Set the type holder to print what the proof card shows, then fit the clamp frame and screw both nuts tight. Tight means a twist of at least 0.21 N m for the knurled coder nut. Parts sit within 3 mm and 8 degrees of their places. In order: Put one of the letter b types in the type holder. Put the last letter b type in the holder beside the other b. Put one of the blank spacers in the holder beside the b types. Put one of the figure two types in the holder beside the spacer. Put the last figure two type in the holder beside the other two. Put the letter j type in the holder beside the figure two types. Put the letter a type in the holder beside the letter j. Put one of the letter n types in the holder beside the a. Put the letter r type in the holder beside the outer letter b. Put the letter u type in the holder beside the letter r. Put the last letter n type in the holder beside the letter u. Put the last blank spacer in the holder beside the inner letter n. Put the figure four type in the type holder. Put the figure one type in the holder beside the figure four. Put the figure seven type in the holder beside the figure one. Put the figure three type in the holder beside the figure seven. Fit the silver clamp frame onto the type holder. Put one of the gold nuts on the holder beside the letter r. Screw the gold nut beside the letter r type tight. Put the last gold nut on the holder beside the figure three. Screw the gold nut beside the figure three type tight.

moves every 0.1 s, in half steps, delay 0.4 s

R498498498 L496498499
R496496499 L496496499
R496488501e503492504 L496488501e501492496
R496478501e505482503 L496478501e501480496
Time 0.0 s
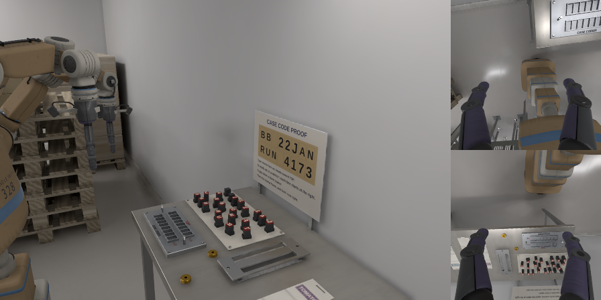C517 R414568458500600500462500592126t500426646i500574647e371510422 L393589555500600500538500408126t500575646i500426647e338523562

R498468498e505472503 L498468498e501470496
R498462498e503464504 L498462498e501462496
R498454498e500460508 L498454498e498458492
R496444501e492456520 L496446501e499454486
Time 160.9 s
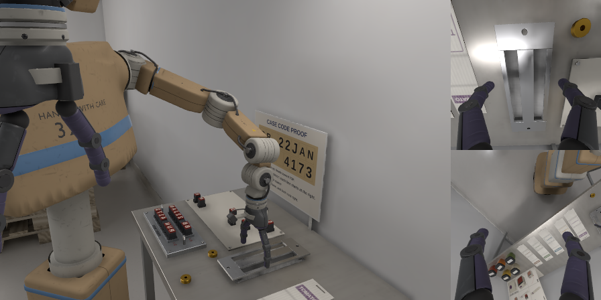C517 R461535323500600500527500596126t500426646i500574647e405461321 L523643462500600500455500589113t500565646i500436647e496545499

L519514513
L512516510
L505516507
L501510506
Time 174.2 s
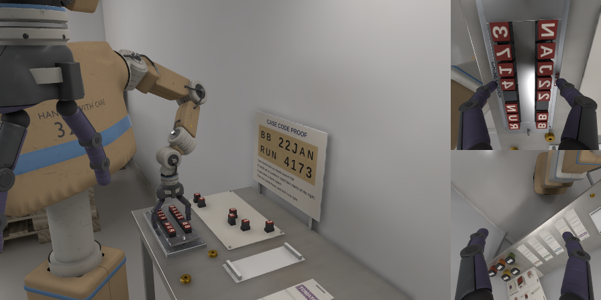C517 R461535323500600500527500596126t500426646i500574647e405461321 L454646511500600500589500546107t500563646i500439647e469543556

L498468498
L498468498
L498482500
hold
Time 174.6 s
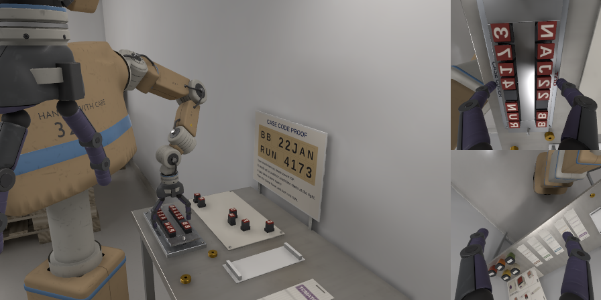C517 R461535323500600500527500596126t500426646i500574647e405461321 L454644512500600500589500546105t500562646i500440647e468542557

hold
L506488491t500490500i500510500
L518480478t500489500i500511500
L539484458t500490500i500511500
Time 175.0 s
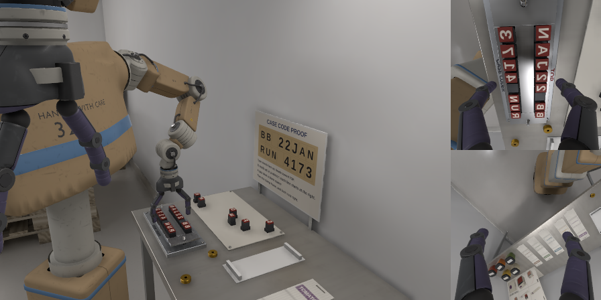C517 R461535323500600500527500596126t500426646i500574647e405461321 L454640511500600500589500546104t500561646i500440647e469540558

L557492440t500495500i500511500
L569496427t500496500i500511500
L574496420t500495500i500512500
L576496418500502500500t500493500i500512500e557498415
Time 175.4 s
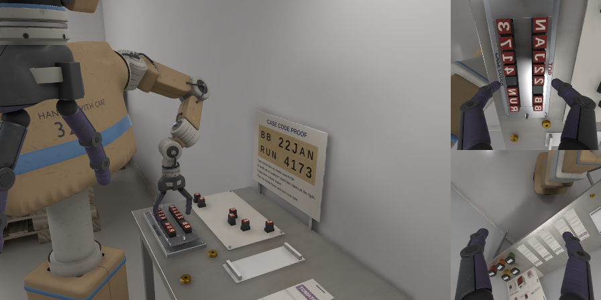C517 R461534323500600500527500596126t500426646i500574647e405461321 L459638506500600500589500546084t500551646i500450647e474541553

L576498420t500492500i500512500e547494417
L569502427t500492500i500505500e534498426
L560506433t500489500i500505500e526502434
L545518450t500498499i500505499
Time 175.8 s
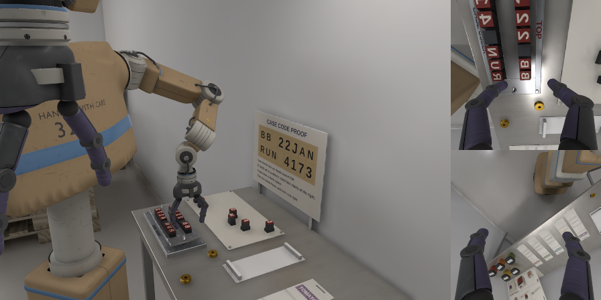C517 R461535323500600500527500596126t500426646i500574647e405461321 L476638490500600500589500545064t500544647i500464647e488542536

L528528468t500490497i500519495
L513528485t500496499i500505499
L504522497t500487498i500513496
L498512502t500499501i500491502
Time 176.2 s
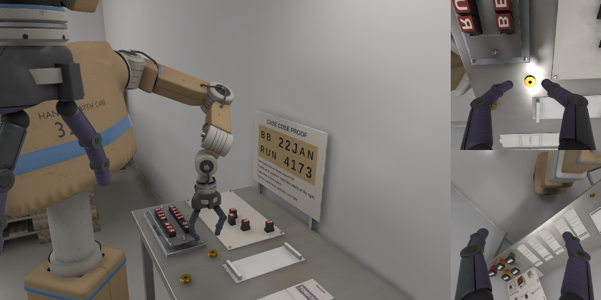C517 R461535323500600500527500596126t500426646i500574647e405461321 L489640476499600500589500545045t500534646i500471647e493543522

hold
hold
Lt500502501
hold
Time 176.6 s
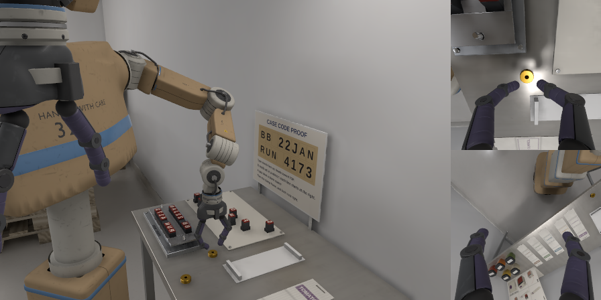C517 R461535323500600500527500596126t500426646i500574647e405461321 L491645474500600500589500545025t500524644i500482644e493546519

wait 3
L498496502
hold
L498498502
hold
hold
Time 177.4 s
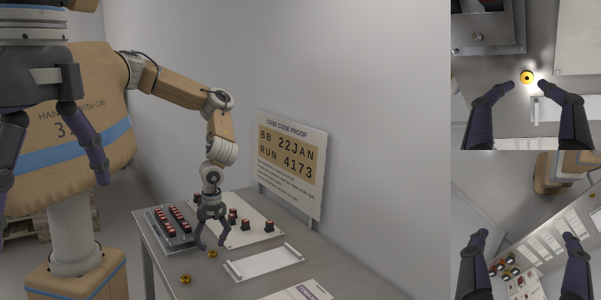C517 R461535323500600500527500596126t500426646i500574647e405461321 L491645474500600500589500545039t500529646i500473646e493546519

L500508502
L501518504
L500522502500498500500
L498520502
L498516500
L498510500
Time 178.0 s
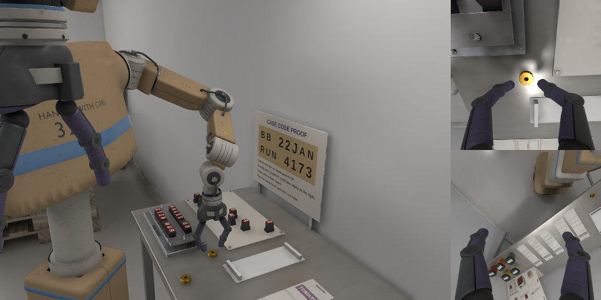C517 R461535323500600500527500596126t500426646i500574647e405461321 L492648474500600500589500545039t500529646i500473646e492547519

L498504500
hold
hold
hold
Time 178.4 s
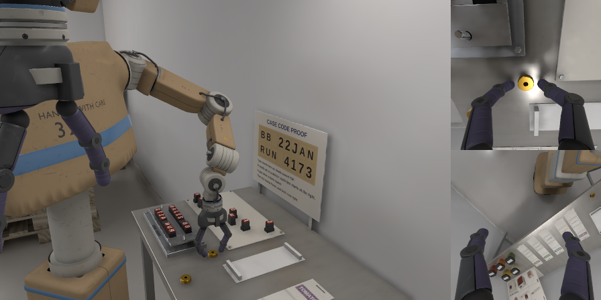C517 R461535323500600500527500596126t500426646i500574647e405461321 L492652474500600500589500546039t500529646i500473646e492549518

Lt500495500i500504500
hold
Lt500495500i500504500
Lt500495500i500504500
Lt500495500i500504500
Lt500497500i500504500
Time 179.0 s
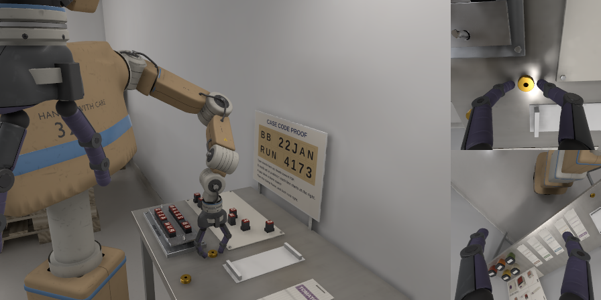C517 R461535323500600500527500596126t500426646i500574647e405461321 L492652474500600500589500546033t500525646i500475646e491549518

Lt500496499i500505499
Lt500490496i500514495
Lt500484493i500522491
Lt500484493i500523490
